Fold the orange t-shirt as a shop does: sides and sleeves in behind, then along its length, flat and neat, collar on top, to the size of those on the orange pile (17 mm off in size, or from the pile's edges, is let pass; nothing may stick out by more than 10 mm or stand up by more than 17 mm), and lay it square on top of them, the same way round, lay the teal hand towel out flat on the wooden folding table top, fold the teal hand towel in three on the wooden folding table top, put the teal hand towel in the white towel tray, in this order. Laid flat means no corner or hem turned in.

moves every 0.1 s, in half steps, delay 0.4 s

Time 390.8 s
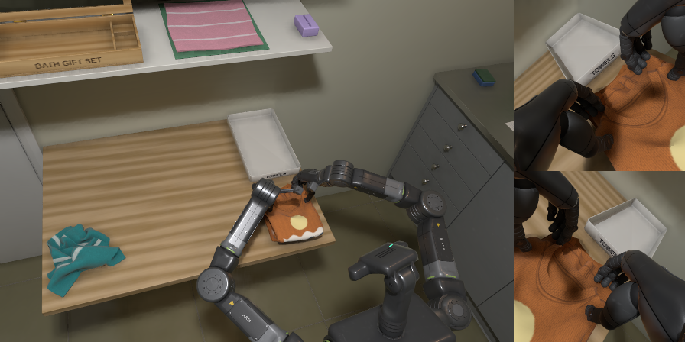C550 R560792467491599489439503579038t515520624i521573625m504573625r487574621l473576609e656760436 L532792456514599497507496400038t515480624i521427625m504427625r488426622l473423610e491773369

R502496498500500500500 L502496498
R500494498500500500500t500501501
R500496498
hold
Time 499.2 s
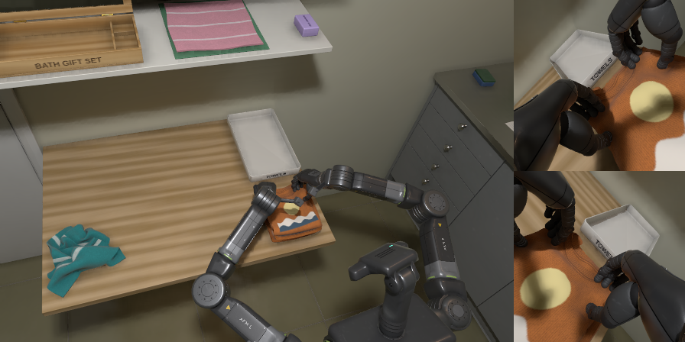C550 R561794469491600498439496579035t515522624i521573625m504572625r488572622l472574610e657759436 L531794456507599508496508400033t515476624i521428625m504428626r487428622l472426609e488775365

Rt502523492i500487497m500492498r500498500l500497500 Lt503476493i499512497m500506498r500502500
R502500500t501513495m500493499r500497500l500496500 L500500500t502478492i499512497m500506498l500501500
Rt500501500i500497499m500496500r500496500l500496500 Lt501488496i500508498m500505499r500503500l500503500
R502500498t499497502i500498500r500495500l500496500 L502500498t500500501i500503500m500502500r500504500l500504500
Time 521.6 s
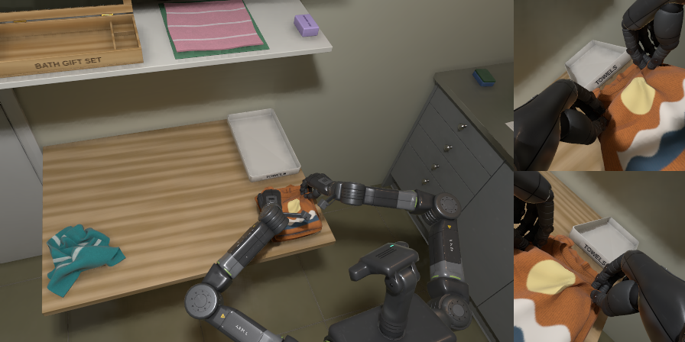C550 R565793467479597515445476580000t516544623i521559626m504558625r487552622l472554609e668761436 L535793451508597524505524403000t516453621i522439626m504443625r487448622l472446609e483778358

R499496504495502497500i500502499m500501500r500502500l500503500 L501498506493498497500t499510501m500497500r500497500
R499498504495504497500t499490500i500505499m500504500r500504500l500504500 L499496506494496499500t500511500i500494500m500495500r500496500l501495500
R499498504495504497500t499493500i500503500m500502500r500502500l500502500 L501496506494496499500i500495500
R498498502496504499500t499492500i500504501m500504500r500504500l500503500 L501498504494496499500t501509500i500495500m500495500r500495500l500495500
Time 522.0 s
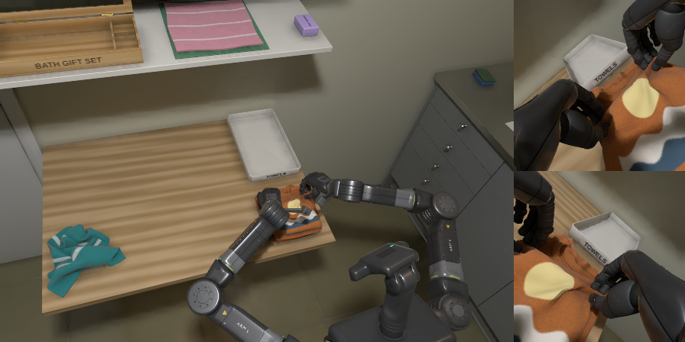C550 R565793468481598511447480582006t516538624i521558626m504558625r487558621l472560609e666760436 L535793452508598519508518402009t515464624i521440625m504441625r487440622l472439609e485776361

Rt499493500i500503501m500504500r500504500l500503500 L501498504496498499500t501507500m500496500r500496500l500496500
R500498502498504500500i500502500m500503500 L499496504498498498500t501506500i500497500m500496500r500496500l500496500
R500498502498504500500t500495500i500503500m500503500r500503500l500503500 L499498504498498498500t500506500i500496500m500495500r500495500l500495500
R500498502496504501500 L499498504498498498500
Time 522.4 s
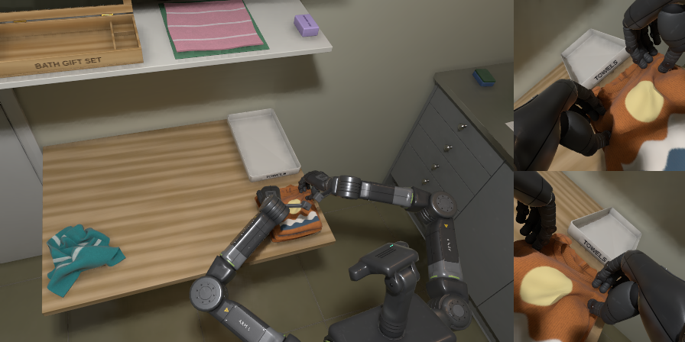C550 R564793469483598508448484584018t515529624i521562625m504562625r487562621l472564609e664760436 L535793453509599515510514401025t515475624i521434625m504436625r487436622l473434609e486775363

R500498502i500503500m500503500r500502500l500503500 L499498506498498498500t500505500i500496500m500495500r500495500l500495500
R500498502498502498500m500502500 L501496506498498498500
R498498502498504498500t501497500i500504500m500502500r500503500l501503500 L501496504t500504500i500496500m500495500r500496500l500496500
L499498504498498500500i500497500
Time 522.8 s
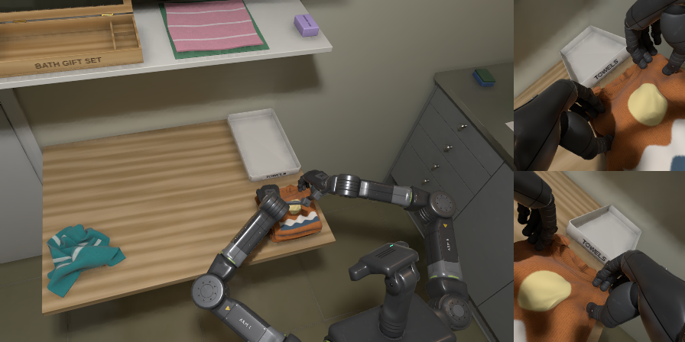C550 R564793469483598506450486585027t514524624i521565625m504566625r487566621l472568610e663759436 L535793454510599512512511401037t515482624i521430625m504430625r487430622l472428610e487775364

R498498500498502500500t501497500i500503500m500503500r500503500l500502500 L499498504498498500500t500504500i500495500m500496500r500496500l500496500
R500498502498502500500 L501498504498496498500
R500498502t500497501i500502500m500503500r500502500l500503500 L501498504t500503500i500496500m500496500r500496500l500496500
R500498502500504500500m500503500l500502500 L499498504m500497501r500497500l500497500
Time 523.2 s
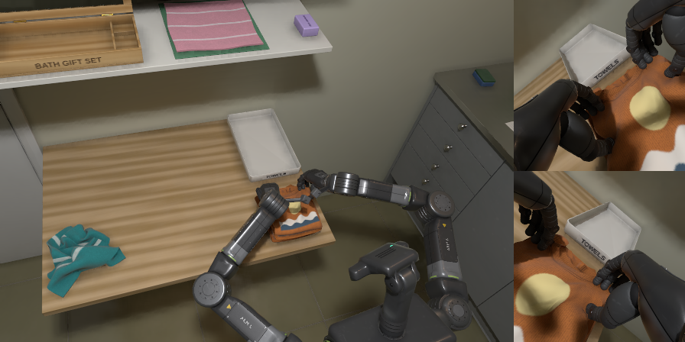C550 R564793470484599505452488587031t515522624i521569625m504568625r487569621l472571610e662759436 L535793455510599511513510401046t515486624i521426625m504425625r487425622l472423610e488774366

R498498502t500497500i500503500m500504500r500503500l500503500 L499498504500498500500t500503501i500496501m500496501r500496500l500496500
R498498502498502498500t500498500i500502500m500504500r500502500 L499498504t501503500i500497500m500497500r500496500l500497500
R500498502498502498500t500497500i500503500m501505501r500503500l500503500 L499498504498498500500t501503500i500497500m500497500l500497500
R500498502 L499496504498498500500t500504500i500497500m500496500r500497500l500497500
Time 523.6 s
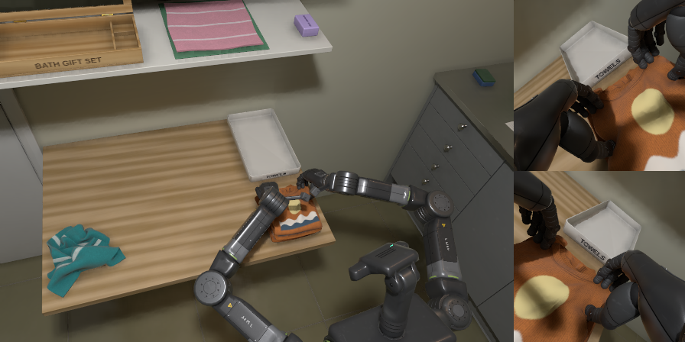C550 R564793471484599504453489587036t515520624i521571625m504570625r487571621l472574610e661759436 L534793456511599510515508401053t515489624i521421625m504421625r487420622l472418610e489774367

R500498502500502500500 L501496504t500503500
R500498500500502500500t500499500m500502500 L500498502500498500500r500498500
Lt500498500
Rt500501500 Lt500497500
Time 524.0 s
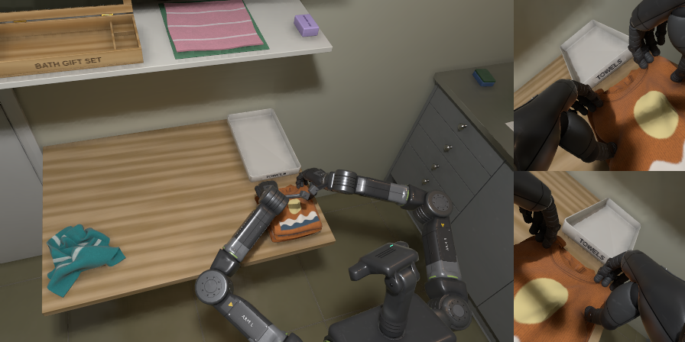C550 R563792471485599503454490588041t515518624i521574625m504575625r487574621l472577610e660759436 L534793458511599509516507402061t515493624i521417625m504417625r487416622l472414610e490774367

Rr500498500l500499500 Lt500497500
Rt500506500i500497500m499498500r500495500l500495500 Lt500497500
Rt501510498i500495499m500497499
Rt501512498i500494499m500496499r500496500l500496500
Rt500507499m500497500r500497500l500497500
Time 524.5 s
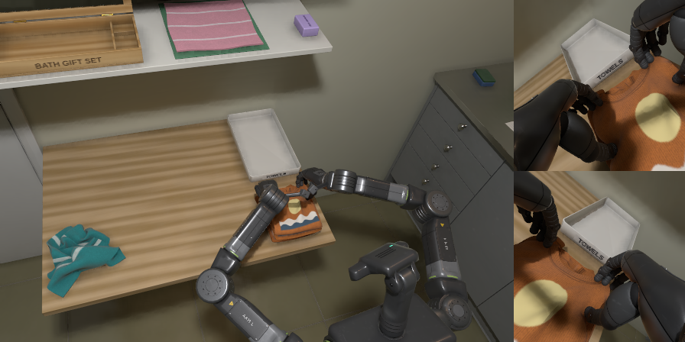C550 R563792472485599503455490589043t515518624i521574625m505576625r487575621l472577610e660759436 L534793458511599509517507402063t515493624i521415626m504415625r487414622l472412610e490774368

Rt500501500i500499500l500497500
Rt500498501r500497500l500497500
Rt500497501m500499500l500497500
R502496500500498500500i500501501r500499500l500499500 L502494500500502502500
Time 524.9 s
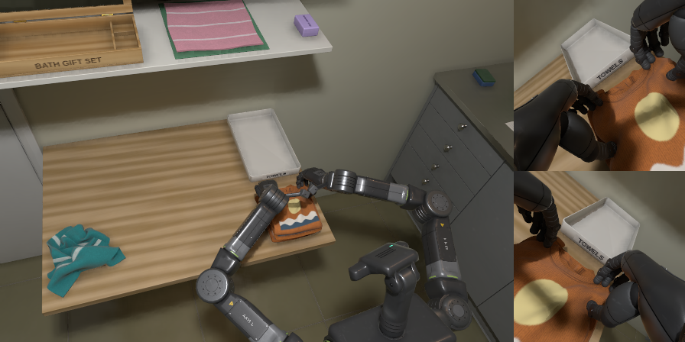C550 R563792472485599503455490589028t516528623i521569624m504573624r487570621l472572610e660759436 L534793458511599509517507402062t515491624i521415626m504415625r487414622l472412610e490774368

R502492500500496498500t500495501i500503501m500501501r500504500l500504500 L502486500498504502500
R502488500500492498500t500493501i500506501m500504501r500508500l500508500 L502480500498508502500m500501500r500501500l500499499
R500484498499490496500t499492500i500506500m500504500r500509500l501509500 L500476498498510502500
R500480498499488496500t500495500i500504500 L498474498499512504500t500497500i500501500r500505500l500504500
R500478500499488496500t500498500r500502500 L498472500499514506500t500491500i500504500m500502500r500505500l500506500
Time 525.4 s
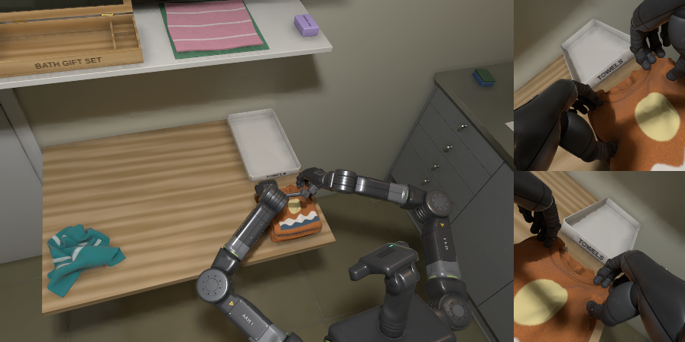C550 R563792472485599503455490589029t515526624i521569625m504571625r487566621l472568610e660759436 L534793458511599509517507402062t515491624i521415626m504415625r487414622l472412610e490774368

R502476502499486496500 L498470500497512505500t500498500i500501500m500502500r500502500l500503500
R504476501499486496500 L496470501496508501500t500496500i500502500r500503500l500503500
R505474503497488497500t500501500i500499500m500499500r500499500l500499500 L490472500495504495500t500489499i500506500m500504500r500501500l500501500
R507474503494494499500 L485474499494500493500t500501500i500500499m500501500e502484502
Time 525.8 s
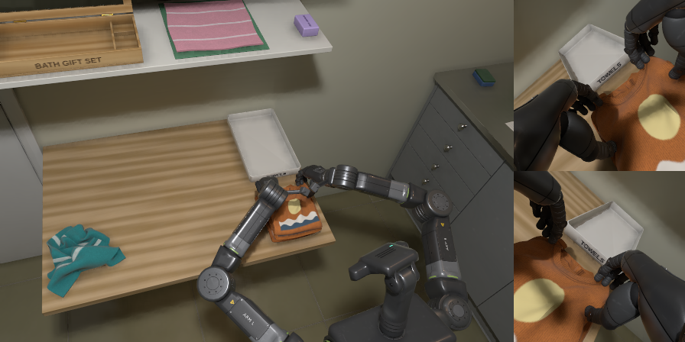C550 R563789472487599501448492585042t515518624i521575625m504575625r487576621l473578610e659758436 L533788458509599507509506401059t515489624i521416626m504415625r487417622l472414609e491771369

R509472504490498502500t500501500r500499500 L479474498494498491500t500493499i500504499m500504499r500502500l500502500
R514474507488502503500i500499500m500499500 L473474500494498493500t500503500i500502500m500504500
R519474512488504503500t500503500i500498500r500499500l500499500 L469474500496498491500t500500501i500505500m500505500r500504500l500504500
R521476514488504503500t500507499i500496499m500499500 L467478501496498493500t500499500i500501500m500500501
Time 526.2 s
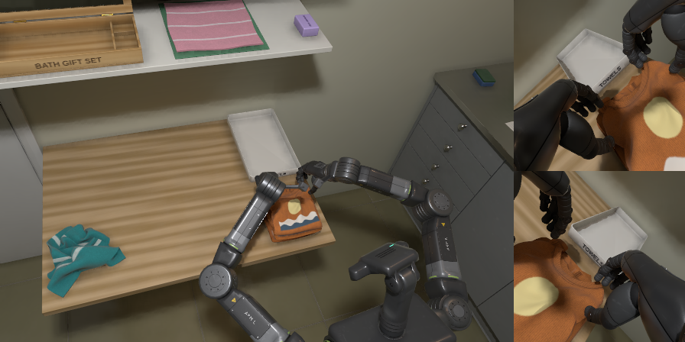C550 R564785472490599499441495581041t515519624i521575625m504575625r487575621l473578610e659756435 L532783459509599503504503400045t515480624i521421626m504419625r487420622l472418609e492769370

R523476513491504504500t500502500i500499500r500499500l500498500 L465482499494498493500t501489499i500504500m500501500r500504500l500503500
R523476511491502504500t500499500m500499500 L467484499494498493500t500499500i500501500r500502500
R523478511493502504500r500499500 L469484499496498493500t500493499i500505500m500504499r500503500l501502500
R521480510492502502500 L471486498497498495500t499504500i500502500m500502500
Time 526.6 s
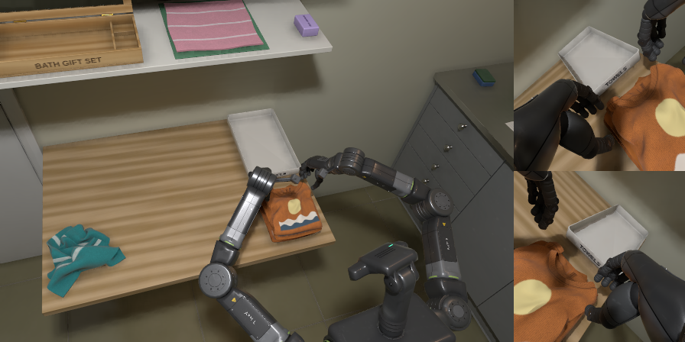C550 R566781474488599492442500582038t515521624i521573625m504574625r487574621l473577610e659755435 L527779459515599500506499400043t515482624i521424625m504423625r487423622l472421609e492766370

R516486507494502501500 L479490498t500498500r500501500
L489494498t500504500m500502500
L500496498500500500500m500502500
Lt500503500
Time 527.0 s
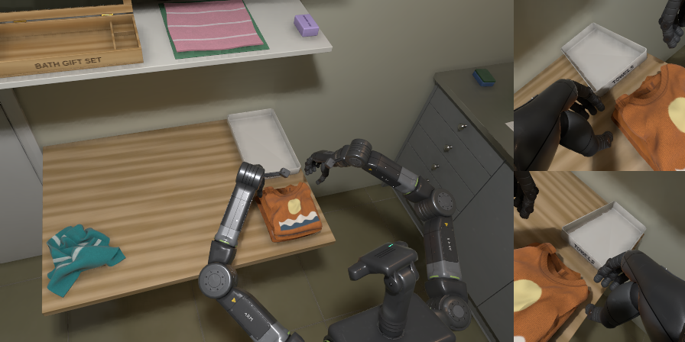C550 R570777477486598486443504582037t515521624i521573625m504573625r487573621l473575610e660755435 L520776459520598497507496400034t515475624i521427625m504425625r487426622l472424609e492765369

L502498498
Li500499500
R498502498502500500500 L507502503502502502500
R492506500506500499500t500501500i500499500m500499500r500499500l500499500 L513506505503502503500t500500501i500501500m500501500l500501500
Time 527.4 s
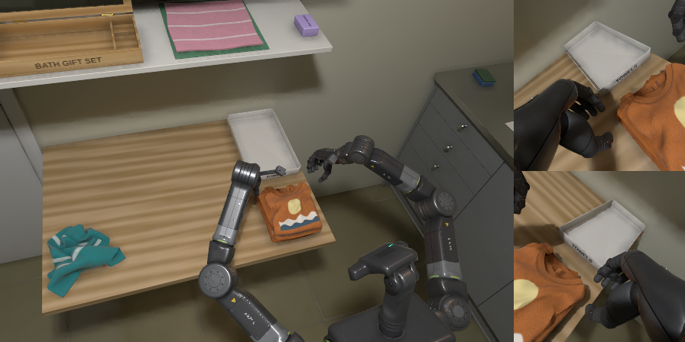C550 R572776477485598484444505583037t515521624i521573625m504573625r487573621l473575610e661754435 L518775459521598496507495400036t515478624i521428625m504427625r487427622l473425609e492764369

R488510501507498496500t500504500i500497500 L521512510505502505500t500497500i500502500
R484512503507498496500t500502500i500498500m500498500r500498500 L525514511507504505500t500499500m500502500r500501500l500502500
R482514504508498498500t500503499i500498499m500499500l500499500 L527514513508504507500t500496499i500502500
R482516504510498498500t500508499i500495499m500497500r500498500l500498500 L528514514508504507500t500491498i500504499m500502499r500502500l500502500
R482516502510498498500t499500500i500499500m500501500 L528516516508504509500t500499500i500501500m500501500r500502500
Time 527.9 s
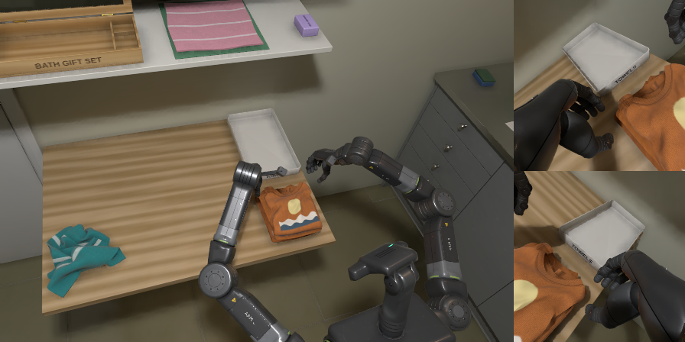C550 R571777478486598486444504583036t515522624i521572625m504572625r487573621l473575610e661755435 L520776460519598497506496400036t515479624i521428625m504428625r487427622l473425609e492765370

R482516502509498496500t500503500i500498500m500499500l500498500 L528516514510504508500t500495500i500503500m500502500r500502500l500502500
R482516502507498496500t500497501i500501501m500499501r500499500 L527516513510504508500t500503501i500499501m500499501
R484514503508500498500m500498500r500499500l500498500 L525514513508504507500t500495500i500502500m500501500r500502500e508504507
R486512503508500498500m500498500 L523512511505504505500t500503501i500499500m500501500r500501500
